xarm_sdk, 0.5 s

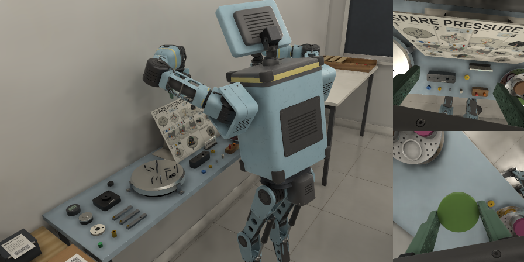R 484 -378 251, -3 -10 -99, -96 29 1, 57. L 471 201 337, 0 0 -100, 14 -99 0, 110. Base. Camera -953 1033 895, 76 -49 -43, -57 -82 -7
right.set_servo_cartesian([483.6, -378.1, 251.3, 179.7, -5.9, -106.6])
right.set_gripper_position(440)
left.set_servo_cartesian([471.1, 200.8, 336.8, -179.8, 0.0, 8.3])
left.set_gripper_position(850)
base.move(0.0, 0.0, 0.0)

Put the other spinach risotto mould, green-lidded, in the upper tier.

right.set_servo_cartesian([516.0, -465.5, 203.8, 179.7, -5.9, -111.1])
right.set_gripper_position(365)
left.set_servo_cartesian([471.3, 200.1, 336.7, -179.8, 0.0, 8.3])
base.move(0.0, -0.1, 0.0)
